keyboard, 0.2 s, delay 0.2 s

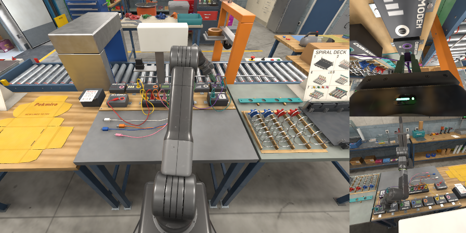R 256 514 856, 64 77 1, -2 0 100, 17. Base. Head 0 45. Camera 1452, 0 71 71, 100 0 0

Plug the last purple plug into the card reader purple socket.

> d1 f6 x17
